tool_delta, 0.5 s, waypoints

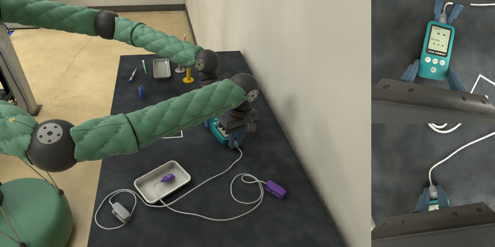R 164 649 680, 1 100 -1, -90 0 -44, 19. L 112 650 793, 19 88 -43, -91 0 -41, 65. Camera 1520, 0 64 77, 100 0 0

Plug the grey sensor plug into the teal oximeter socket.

R489499500500499499481 L502500504501501499490
